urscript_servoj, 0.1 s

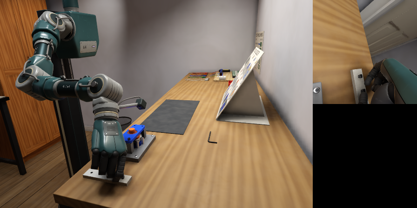R joints 30 44 -15 66 12 -71 37, 568 -554 10, -18 -18 -97, 72 -69 -1, 6, tips 17 32 106, 18 62 108, 7 43 74, -10 40 66, -21 39 60. Torso joints 712. Base. Camera 832 -896 318, -35 89 -30, 94 35 -6
servoj([0.5179, 0.7745, -0.2540, 1.1436, 0.2120, -1.2323, 0.6382])
rq_move(239)
set_thumb([0.017, 0.032, 0.106])
set_index([0.018, 0.062, 0.108])
set_middle([0.007, 0.043, 0.074])
set_ring([-0.010, 0.040, 0.066])
set_little([-0.021, 0.039, 0.060])
set_torso([0.712])
set_base([0.000, 0.000, 0.0000])

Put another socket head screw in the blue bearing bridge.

servoj([0.5125, 0.7741, -0.2535, 1.1446, 0.2103, -1.2282, 0.6414])
rq_move(238)
set_thumb([0.018, 0.031, 0.107])
set_index([0.018, 0.063, 0.108])
set_little([-0.021, 0.039, 0.059])
set_base([0.000, 0.000, 0.0003])
